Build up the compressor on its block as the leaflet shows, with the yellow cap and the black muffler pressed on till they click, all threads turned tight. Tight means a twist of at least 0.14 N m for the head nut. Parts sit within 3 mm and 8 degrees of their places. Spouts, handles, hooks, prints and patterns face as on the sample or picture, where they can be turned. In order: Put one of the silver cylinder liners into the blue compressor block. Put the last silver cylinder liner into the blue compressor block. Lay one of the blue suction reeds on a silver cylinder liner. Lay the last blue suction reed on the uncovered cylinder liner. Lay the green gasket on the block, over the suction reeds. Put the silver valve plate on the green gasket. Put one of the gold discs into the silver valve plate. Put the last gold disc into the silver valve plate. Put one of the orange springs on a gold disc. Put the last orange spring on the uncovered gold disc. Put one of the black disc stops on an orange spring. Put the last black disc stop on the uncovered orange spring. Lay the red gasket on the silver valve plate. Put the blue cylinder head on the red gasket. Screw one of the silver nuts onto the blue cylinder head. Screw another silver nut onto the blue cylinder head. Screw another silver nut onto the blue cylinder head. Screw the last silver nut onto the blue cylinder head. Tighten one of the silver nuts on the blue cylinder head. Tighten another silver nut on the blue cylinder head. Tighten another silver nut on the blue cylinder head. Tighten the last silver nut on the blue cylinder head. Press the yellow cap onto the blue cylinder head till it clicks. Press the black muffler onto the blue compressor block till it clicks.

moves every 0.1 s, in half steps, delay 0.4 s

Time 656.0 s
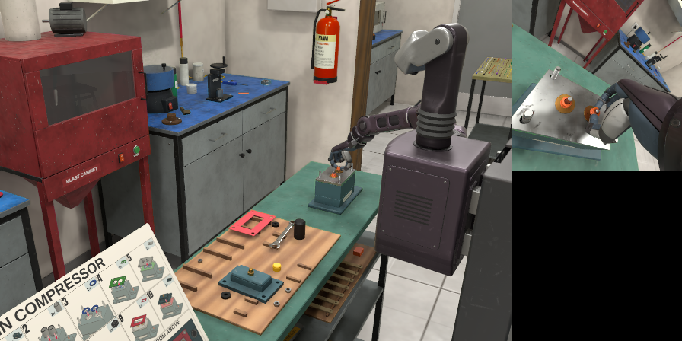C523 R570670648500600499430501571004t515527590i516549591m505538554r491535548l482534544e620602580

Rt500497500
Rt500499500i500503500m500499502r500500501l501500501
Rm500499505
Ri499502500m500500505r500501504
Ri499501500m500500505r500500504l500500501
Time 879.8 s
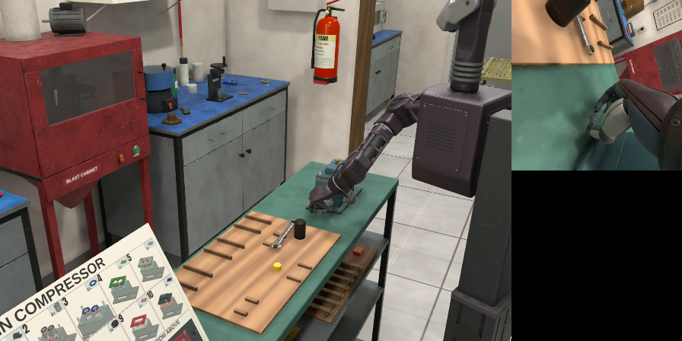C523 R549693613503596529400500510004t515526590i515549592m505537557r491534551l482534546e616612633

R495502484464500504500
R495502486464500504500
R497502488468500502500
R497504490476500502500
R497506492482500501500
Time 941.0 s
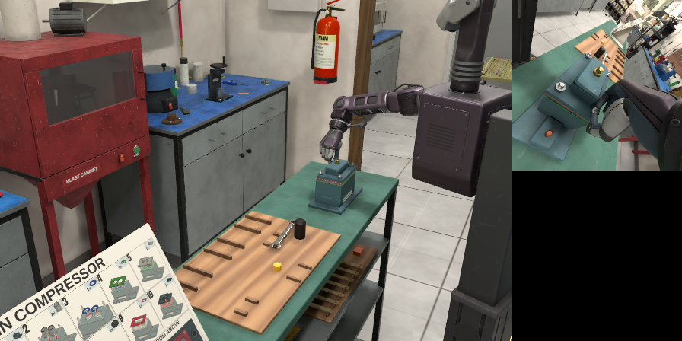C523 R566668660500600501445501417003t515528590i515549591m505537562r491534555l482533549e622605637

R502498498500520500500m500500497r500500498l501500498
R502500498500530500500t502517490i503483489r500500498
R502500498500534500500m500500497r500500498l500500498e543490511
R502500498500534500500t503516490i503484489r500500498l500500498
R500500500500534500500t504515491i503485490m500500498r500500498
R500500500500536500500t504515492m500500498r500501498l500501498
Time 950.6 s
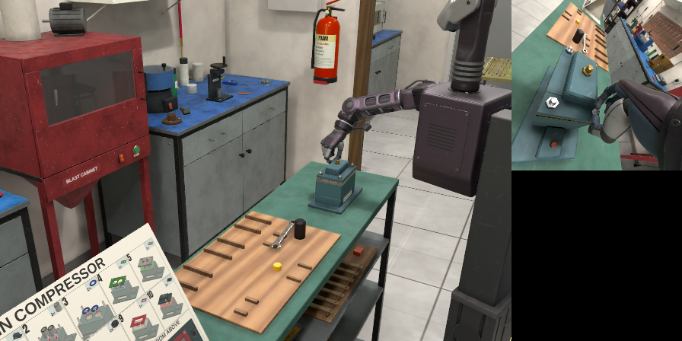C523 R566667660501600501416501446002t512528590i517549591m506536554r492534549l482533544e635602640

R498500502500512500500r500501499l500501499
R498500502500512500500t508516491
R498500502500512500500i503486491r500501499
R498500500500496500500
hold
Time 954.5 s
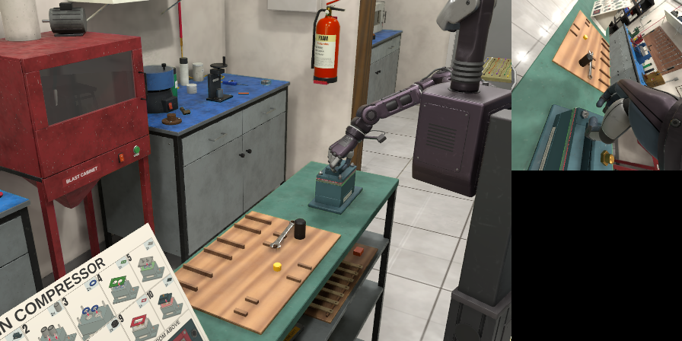C523 R566661627490598514421501438011t514523591i514556592m506537562r492534555l482533550e648593641

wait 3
R500504498502506500500
R500506498502514500500
R500510498500520500500
R500510498500522502500e500494500
R500514498500520502500
R500516496502516500500
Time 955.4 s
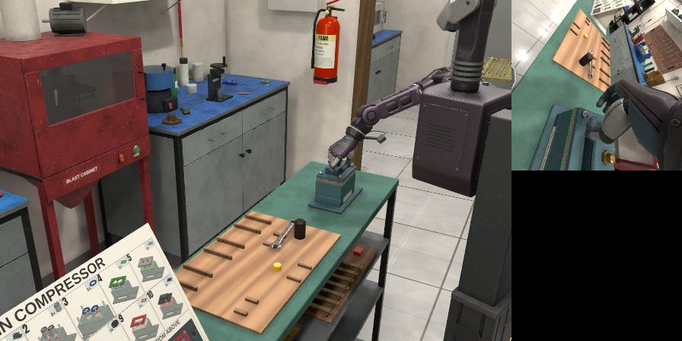C523 R566662627490598515420501440011t514523591i514556592m506537562r492534555l482533550e648593641

R502522496
R500520498
R500512498
hold
hold
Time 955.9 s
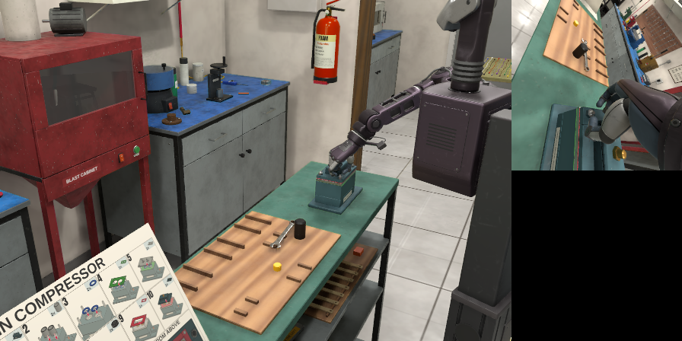C523 R566666627493598517411501454011t514523591i514556592m506537562r492534555l482533550e648593641

hold
Rt501505500i501495500
hold
Rt500504500i500495500
Rt500499500i501495500
Rt500499499i500498499
Rt500506497i501493496m500500498r500500498l500500499
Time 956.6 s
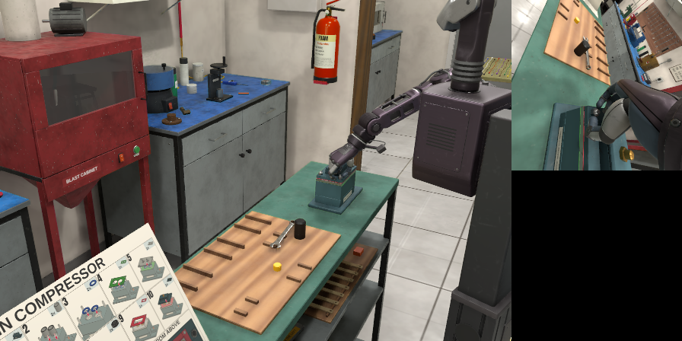C523 R566667627493598517411501454008t514525591i515554592m506537562r492534555l482533550e648594641

Rt501513493i502488492m500500497l501500498
R500500498t502516491i503486490r500500497
R500500498500508500500t502515492m500500497l501500498
R502500496500520500500t502517491i501484490m500500497r500500498l500500498
R500500498500530500500t503517491r500500498l500500498
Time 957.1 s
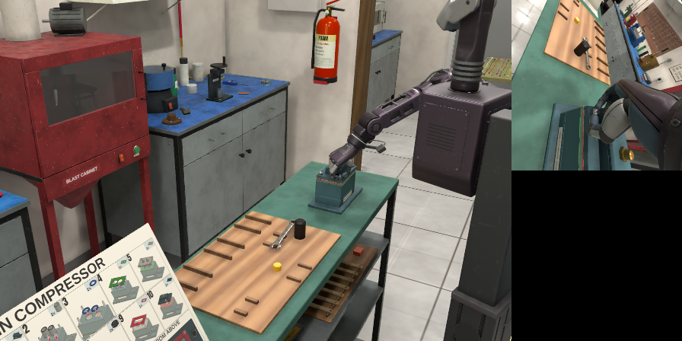C523 R566668627493598517411501454003t514527590i516549591m506537561r492534554l482533549e648594641

R500500498500534500500m500500497r500500498l500500498
R500500498500534500500r500500498
R500500498500534500500t503517490m500500498r500500498l500501498
R500502498500534500500m500500498r500500498
R500500498500534502500
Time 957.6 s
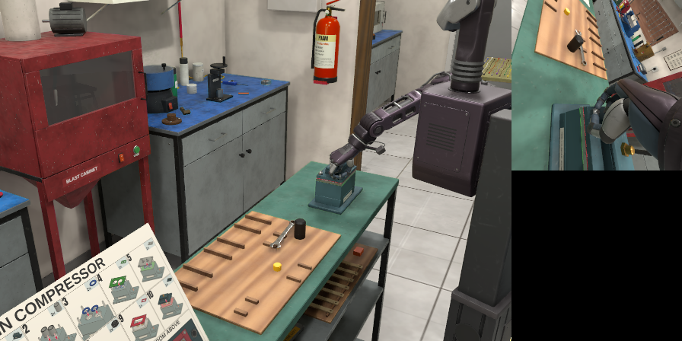C523 R567667627496598518404501471002t514528590i516549591m506537557r492534551l482533546e649597641

R500500498500534502500
R500500498500534500500t503516491i502485490m500501499r500501499l500501499
R500500498500534500500
R498500498500534500500t503515491i502485491e486512499
R498500498500526500500i502486491r500501499
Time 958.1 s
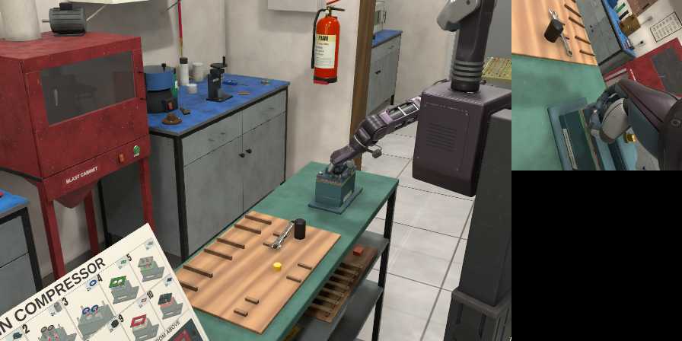C523 R567667627500598518400500500002t514528590i516549591m506537554r492534549l482534544e650603640

hold
Rt503515492
hold
hold
Rt502507496i501493496
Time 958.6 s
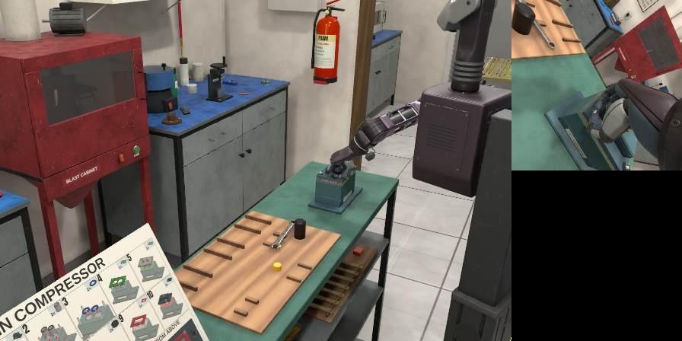C523 R567667627505598518403501523003t514528590i516549592m506538553r492535547l482535543e648606639

Rt500500499i500499500
Rt500498500i500502500
Rt500496500i500505500
R500500496t500496501
Rt500497500
Rt500499500i499502500m500499503r500499503l500500501
Rt500501500m500500505l500498505
Rm500500505r500498504
Ri499501500m500500505r500499505l500499502
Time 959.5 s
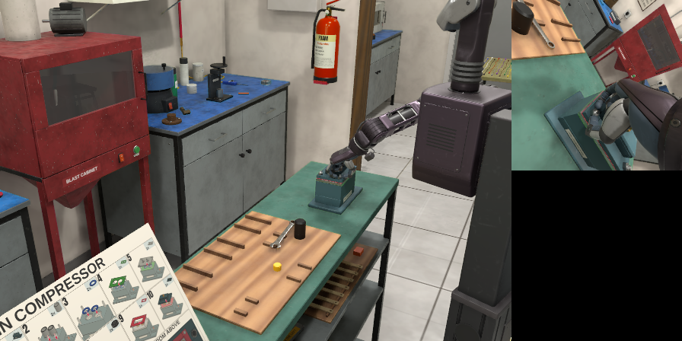C523 R567667627505598518403501523010t514523590i516553592m506538553r492535547l482535543e648606639

Rm500499504l500500501
Rl501500501
Rl501500502
R500500498500496500500
R500500498500474500500l500500501
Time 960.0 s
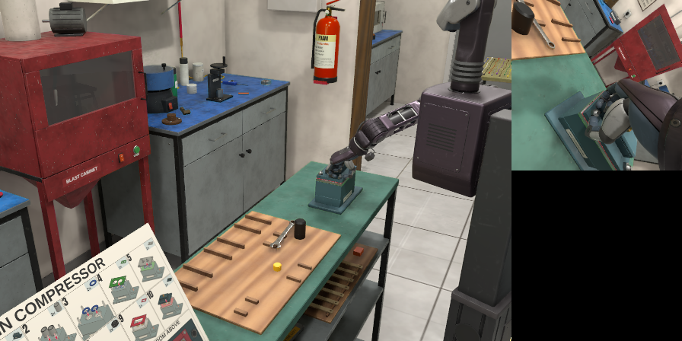C523 R567667627505598518403501523010t514524591i515555592m506537559r492533553l482533547e648606639

R500500498500450500500
R500500498500436500500
R500500498500432500500r499501501
R500500496500432498500e491444509
R500500498500434498500
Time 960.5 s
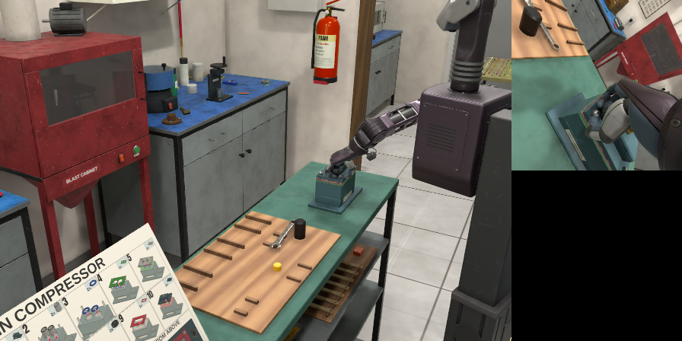C523 R567668627502598518400501506009t514524591i514555592m506536561r492533554l482533549e650604640

R498500500502436500500
R498500500502438500500
R498500498500436500500
R500498496498434500500
R500498494498450502500
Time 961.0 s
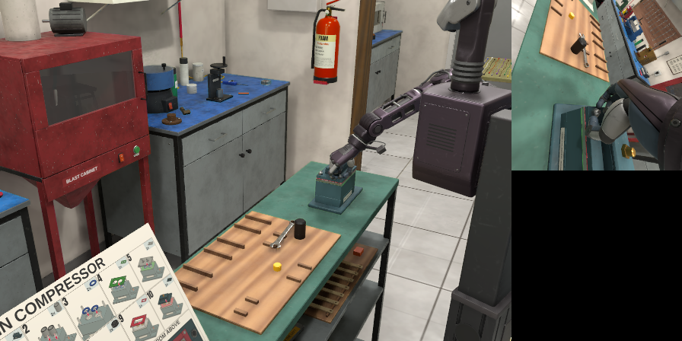C523 R567668627492598517413502451009t514524591i514555591m506536561r491534555l482533549e646592641

hold
R500498494500494500500m500500501
R500498496l500500501
hold
hold
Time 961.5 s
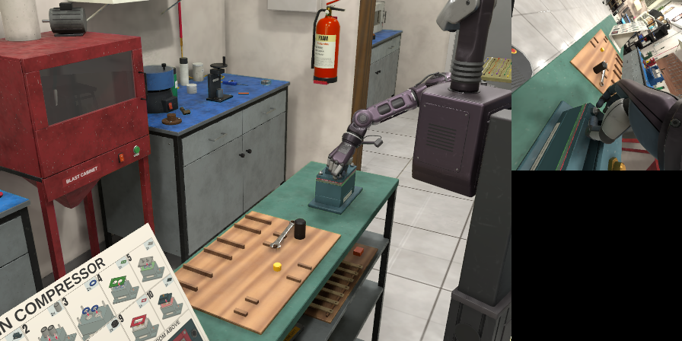C523 R566668627485598511441501419009t514524591i514555592m506536561r491534555l482533549e644597641

Rt500503500i500497500
Rt500505500i500495500
hold
Ri500499500
Rt501501498i501497498
Rt501508495i502491495m500500498r500500498l501500498
Rt502514491i503485491m500500497
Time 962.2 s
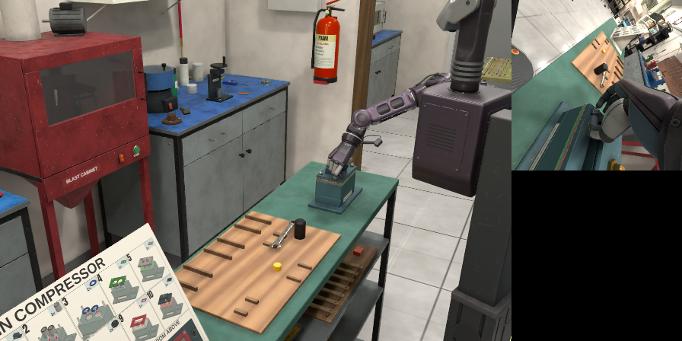C523 R566667627486598511441501419005t514527591i515552592m506536562r491534555l482533550e644597641

Rt502515491i503486491r500500497
Rt503517491i503485491m500500497l501500498
R500500498500510500500m500500497r500500498
R500500498500524500500i503484491r500500498l500500498
R500500498502532500500m500500497r500500498l500500498
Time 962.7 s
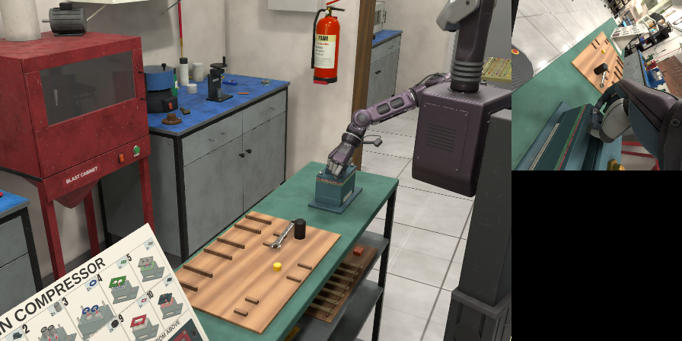C523 R566667627486598511441501419002t514528590i516549590m506537560r491534553l482533548e644597641

R500502498502534500500
R500502498500534500500t502517490m500500498r500500498l500500498e502470502
R500502498500534500500
R500502498500534498500i502486490m500501498r500501498l500501498
R500502496500534498500
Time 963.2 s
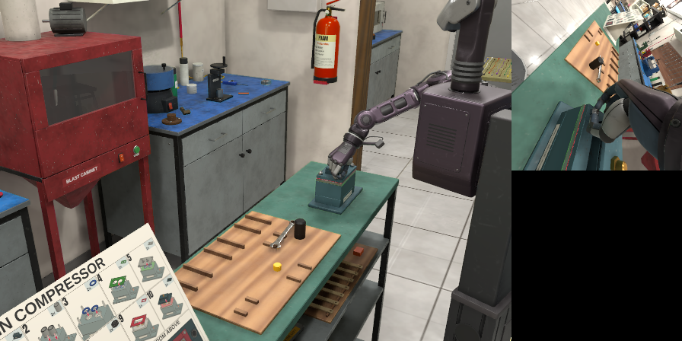C523 R566667627488598515427501431002t515528590i516549591m506537555r491534551l482533546e646594641

R500502496500534500500t502516491i502486491r500501498
R502502496500534500500t503516491l500501499
R502502496500534500500r500501499e526548496
R500502498500534500500
R500502498500534500500i502487492r500501499
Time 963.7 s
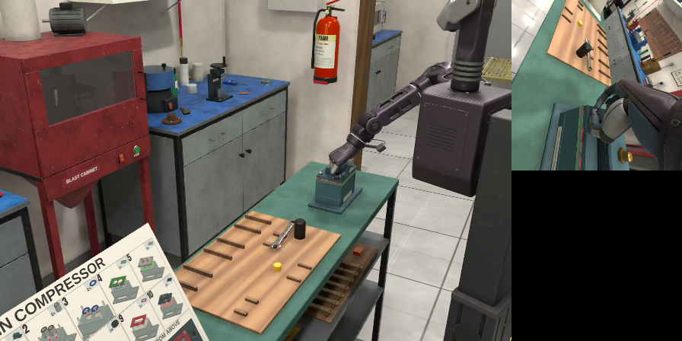C523 R566667627493598517410501455003t514528590i516549591m506538553r492535548l482534543e645589641

R500502496500534500500
R500502496500536500500
R500502498500536500500
R500500498500534500500
R500500496500534500500
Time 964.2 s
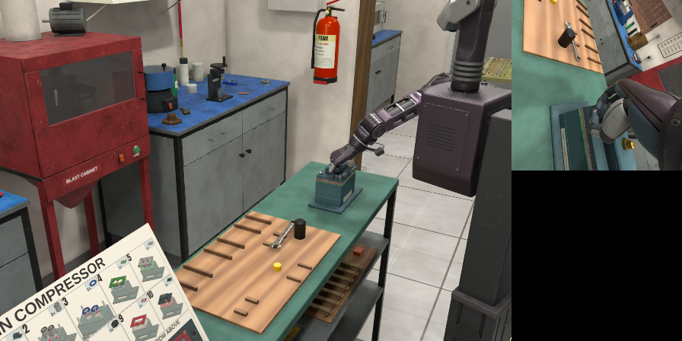C523 R567667627498598519401501483003t514528590i516549591m506538553r492536547l481535543e649598640

R500502496500534500500
R500500496500534500500
R500500496500524500500t504515491
hold
hold
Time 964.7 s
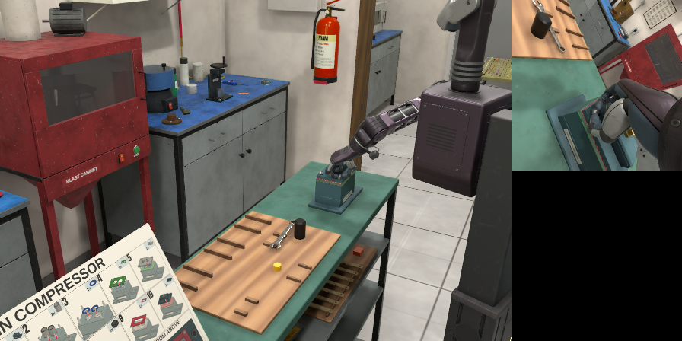C523 R567667627502598518400500510003t513528590i516549591m506538553r492536547l481535542e649603640

Rt504513493i502489494
Rt502506498i501495498
Rt500499500i500501500
R498502496t499497500i499503500
Rt499495500i499505500
Rt500496500
hold
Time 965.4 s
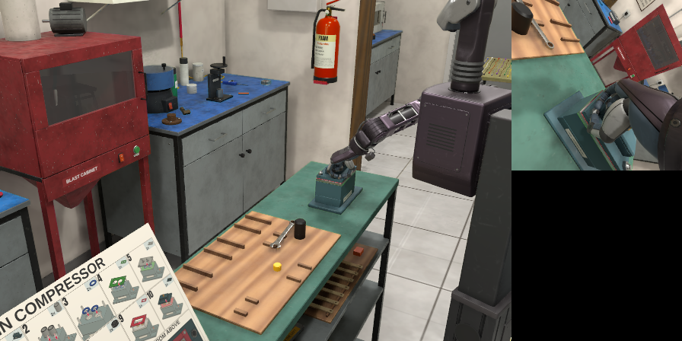C523 R567667627504598518403500523003t514528591i516549592m506538553r492536547l481535542e648605639

Rt501500500m500499503r500500501l500500501
Ri500501500
hold
Rr500500501l500500501
hold
Rr500499501
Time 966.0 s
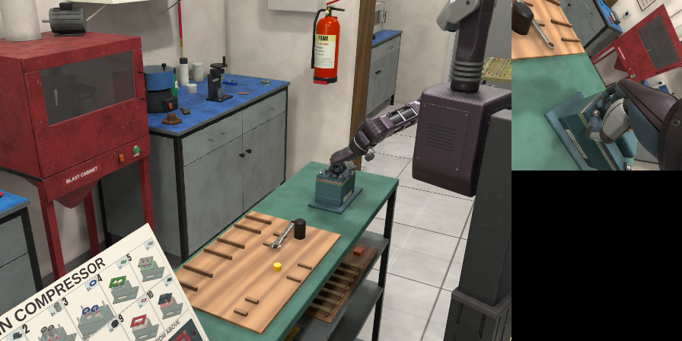C523 R567668627504598518403500523009t514523590i515554592m506537554r492536547l481535543e648605639

hold
R500498498500490500500
R500500498500466500500e510476503
R500500498502446498500r500500501l501499501
R500500498500434498500i499500500m500500502r500500502l501499502
R500500496500432498500l501499502
R500500496500432500500
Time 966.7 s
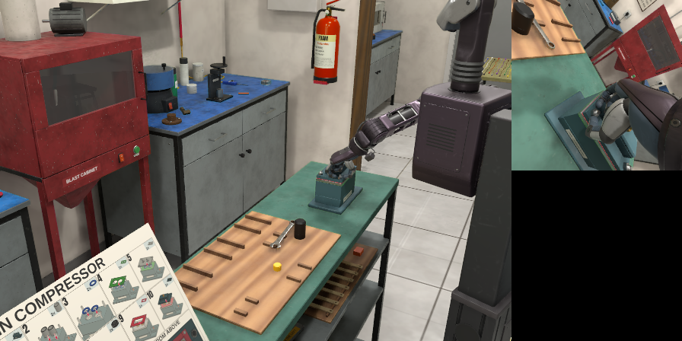C523 R567667627504598518402500518009t514524590i515554591m506537556r492535549l481535544e648604640

R500500496500434500500
R498498500500438500500i500501501e480466503
R498498500500442500500
R500500498500438500500
R500500494500436500500
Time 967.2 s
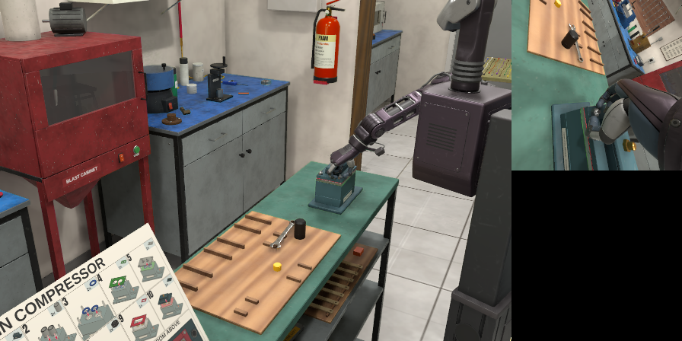C523 R567668627495598518407501463009t514524590i515554591m506537558r492535551l482534546e647592641

R500498494498454500500
hold
Rm500500502r500499502l500500501
R500500496m500500503r500499503
Rm500500504r500499503l500500502
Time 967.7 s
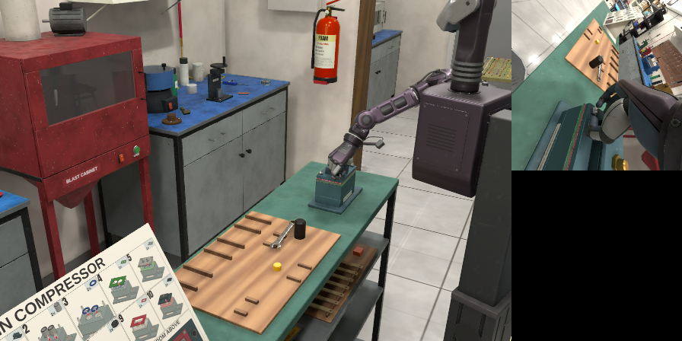C523 R566668627487598512438501422009t514524590i515555592m506537558r492535551l482534546e644596641

hold
Rr500500502
Rt501505500i501495500l500499502
hold
Ri500494500
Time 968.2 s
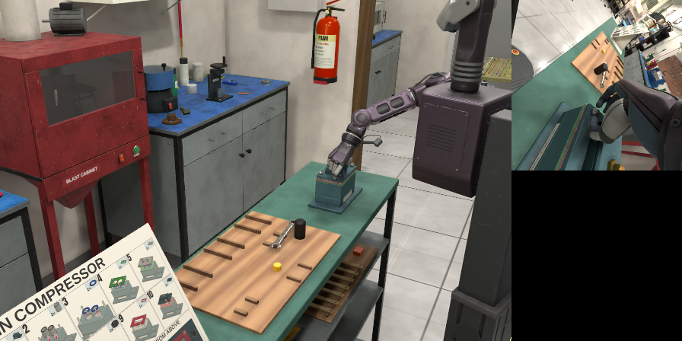C523 R566667626486598511441501419009t514524590i515555592m506536561r492534554l482534548e644597641

Rt500499499i500498498
Rt500502498i500495497m500500499r500500499l501500499
Ri501496497m500500498r500500498
Rt501504499i501496499l500501498
Ri501496499m500500498r500500498
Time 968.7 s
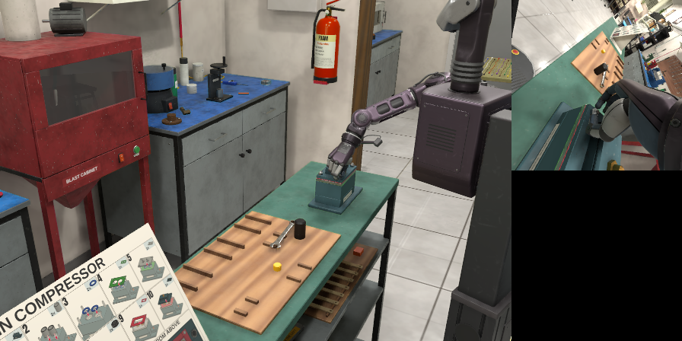C523 R566667626486598511441501419005t515527591i515552593m506537562r492534555l482533550e644597641

R500500498500506502500t501504499i501495499m500500498
R500500498500518500500t501506498i501494498r500501498l500500499
R500500498502528500500t501507497i501493497m500500498
R500500498502532500500t501508497i501492496l501500499
R500500498500534500500t501509496r500500499
R500500500500534500500i501491495l500500499
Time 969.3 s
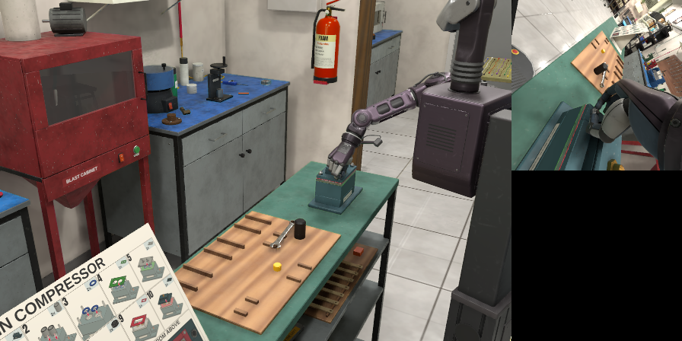C523 R566667627486598512439501421003t515528590i516549591m506537559r492534553l482534548e644596641

R500500500500534500500
R500502498500534500500t502510495i502490494m500500499r500500499
R502502498500534500500
R502502498500534500500t503512495i503488494m500501498r500501499l500501499
R500502498500534500500
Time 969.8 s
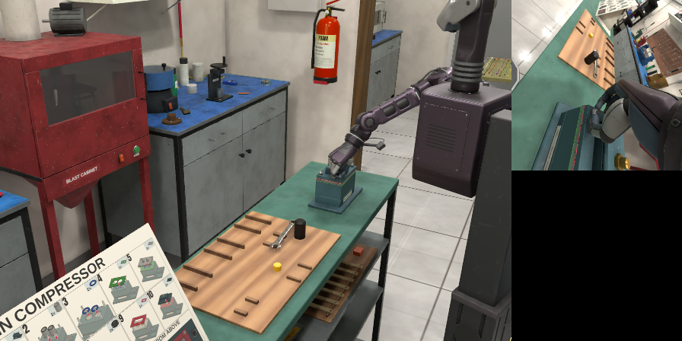C523 R566667627490598516419501441002t514528590i515549591m506537557r492534551l482533546e645591641

R500500498500536500500t504513494i503487493r499501499
R500502498500536500500t503514493i503487492l501500499
R500502498500534500500
R500502498500534500500t504515492i503486491m500500499r500500499l500500499
R500502498500536500500t504516491i503485490m500500498r500500498l500501499
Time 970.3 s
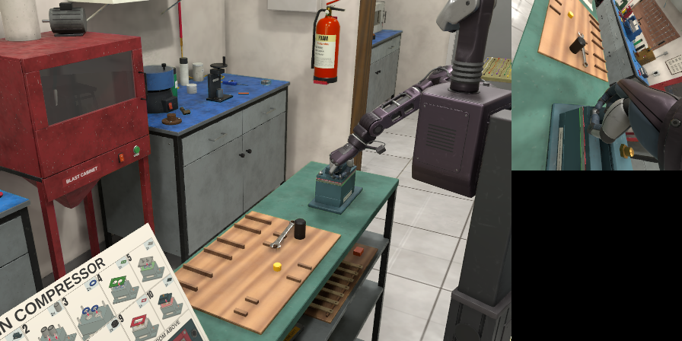C523 R566667627495598518406501466003t513528590i515549592m506537555r492535550l482534545e648594641

R500502498500536500500
R500502498500534500500t504515492l500501499
R500502498500534500500i502486491r500501499l500500499
R500502498500536500500
R500502498500530500500t505515492m500500499
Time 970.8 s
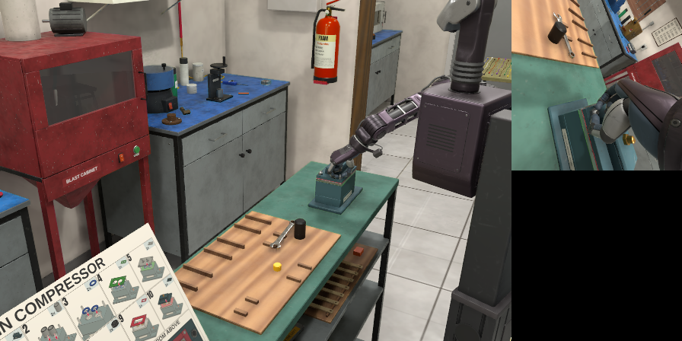C523 R567667627500598519400501496003t513528590i516549592m506538554r491536548l482535544e649601640

hold
Ri502487491
R500502496500502498500
hold
hold
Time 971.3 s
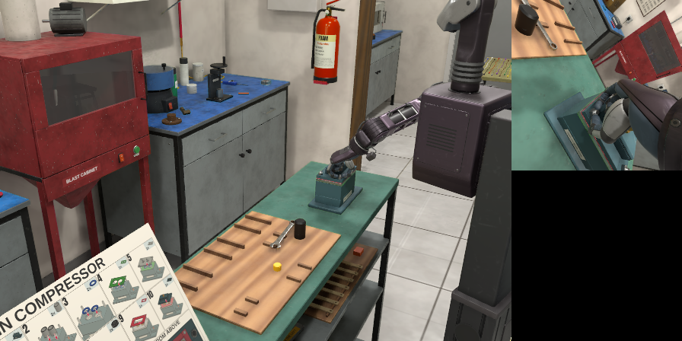C523 R567667627504598519402500521003t512528591i516549592m506538553r491536547l481535543e648604640

R500500498500500500500
hold
Rt507515492i503487492
hold
hold
